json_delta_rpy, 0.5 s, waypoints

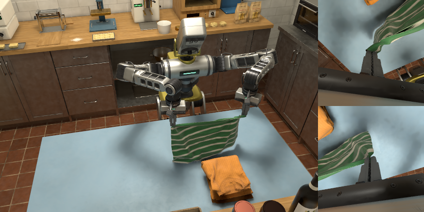R 479 -181 1065, 0 0 -100, -17 -99 0, 3. L 478 181 1065, 0 0 -100, -70 -71 0, 2. Base. Camera 1424 -397 1932, -78 12 -62, 18 98 -2

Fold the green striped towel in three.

{"right": {"position": {"x": -47.2, "y": -0.6, "z": -50.3}, "rotation": {"roll": 0.1, "pitch": 0.1, "yaw": 0.0}, "grip": 0.04}, "left": {"position": {"x": -47.7, "y": 0.4, "z": -50.4}, "rotation": {"roll": 0.0, "pitch": 0.2, "yaw": 0.1}, "grip": 0.01}}
